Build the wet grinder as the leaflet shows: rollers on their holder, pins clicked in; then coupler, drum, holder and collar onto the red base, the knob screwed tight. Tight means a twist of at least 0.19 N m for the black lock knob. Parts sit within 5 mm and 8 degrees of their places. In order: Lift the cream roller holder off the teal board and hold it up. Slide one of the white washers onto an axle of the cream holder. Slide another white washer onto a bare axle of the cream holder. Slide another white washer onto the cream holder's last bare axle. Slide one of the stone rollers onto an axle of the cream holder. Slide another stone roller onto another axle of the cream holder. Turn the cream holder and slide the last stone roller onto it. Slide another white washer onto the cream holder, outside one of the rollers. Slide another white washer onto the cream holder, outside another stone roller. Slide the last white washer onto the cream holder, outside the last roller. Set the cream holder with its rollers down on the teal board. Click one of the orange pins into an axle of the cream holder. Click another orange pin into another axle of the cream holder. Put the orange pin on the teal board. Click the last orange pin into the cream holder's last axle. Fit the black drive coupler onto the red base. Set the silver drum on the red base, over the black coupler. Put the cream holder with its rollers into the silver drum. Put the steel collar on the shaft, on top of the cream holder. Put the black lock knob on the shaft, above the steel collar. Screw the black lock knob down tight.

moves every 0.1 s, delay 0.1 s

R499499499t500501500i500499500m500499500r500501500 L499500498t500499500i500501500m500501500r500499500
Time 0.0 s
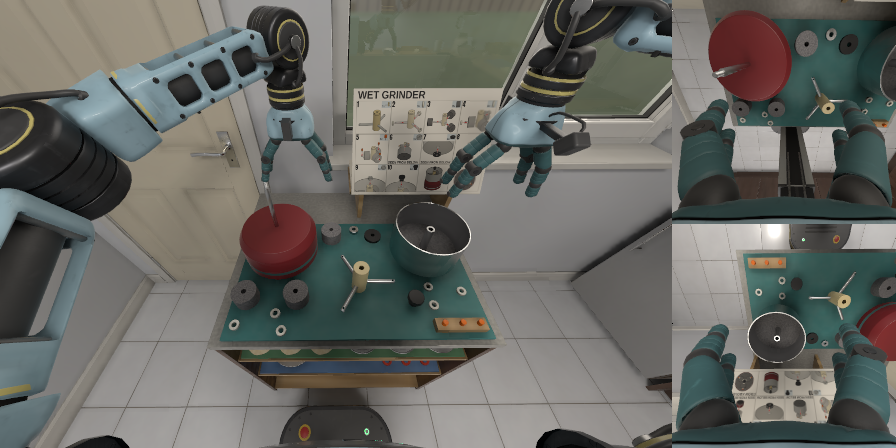C547 R564560326500600500400500499112t519434631i519566631m481566631r481434631e603512260 L478570350500600500600500501112t519566631i519434631m481434631r481566631e427533295

Rt500512500i500488500m500488500r500512500 L502504497t500488500i500512500m500512500r500488500
R500500499 L508510495500499500500
Rt500511500i500489500m500489500r500511500 L517522489500498500500t500489500i500511500m500511500r500489500
Rt500510499i500490499m500490499r500510499 L527534483500496500500t500489500i500511500m500511500r500489500
Rt500511500i500490500m500490500r500510500 L535545477500495500500t500489500i500511500m500511500r500489500
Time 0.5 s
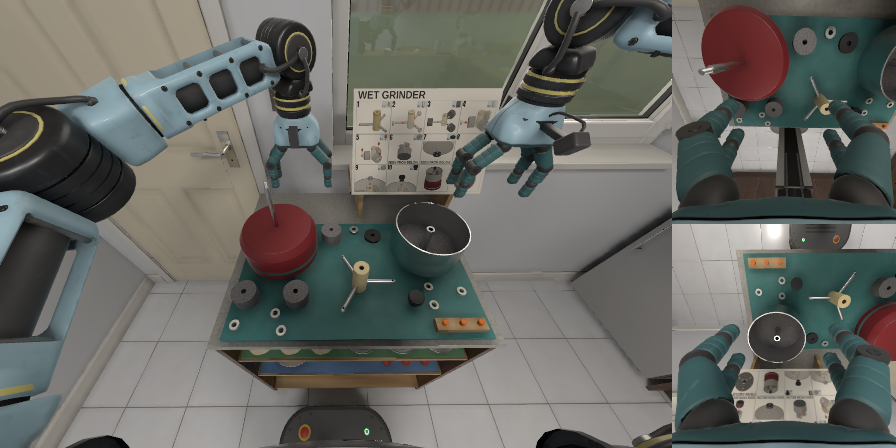C547 R564561327500600500400500499091t519447631i519554632m481554632r481446632e603512260 L481575349500600500600500503092t519554631i519446631m481446631r481554631e428534295

Rt500511500i500489500m500489500r500511500 L540551474500495499500t500489500i500511500m500511500r500489500
Rt500505500i500489500m500489500r500511500 L542555472500495499500t500489500i500511500m500511500r500489500
Rt500505500i500496500m500496500r500504500 L543556471500494499500t500489500i500511500m500511500r500489500
Rt500505500i500496500m500496500r500504500 L544556470500494499500t500489500i500511500m500511500r500489500
Rt500504500i500495500m500495500r500505500 L544556470500494499500t500495500i500511500m500511500r500489500
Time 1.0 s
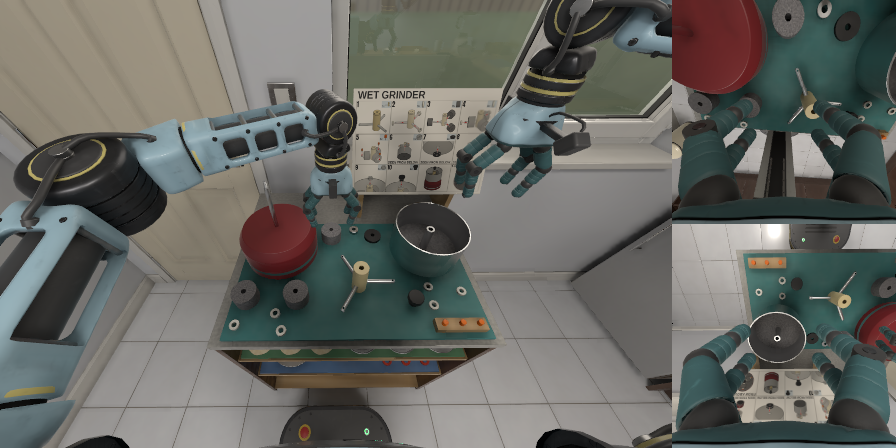C547 R564561327500600500400500499067t519459631i519541631m481541631r481459631e603512260 L497596339499600500599501510059t519536631i519461632m481461632r481539632e432542298

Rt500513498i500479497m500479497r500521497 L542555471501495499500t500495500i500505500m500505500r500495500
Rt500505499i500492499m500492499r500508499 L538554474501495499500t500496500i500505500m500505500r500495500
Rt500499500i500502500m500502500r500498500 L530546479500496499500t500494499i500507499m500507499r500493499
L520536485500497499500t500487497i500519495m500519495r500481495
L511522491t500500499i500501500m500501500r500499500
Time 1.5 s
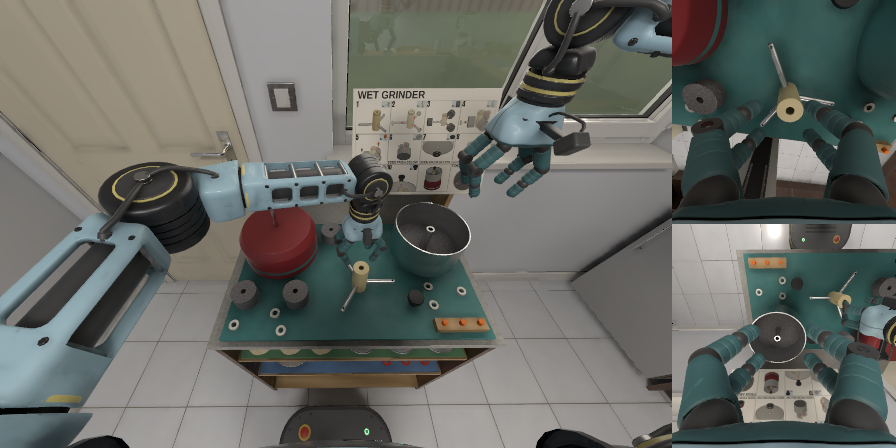C547 R564561327500600500400500499054t519464631i519535631m481535631r481465631e603512260 L514618328499600500598501518036t519526631i519474631m481474631r481526631e443553299

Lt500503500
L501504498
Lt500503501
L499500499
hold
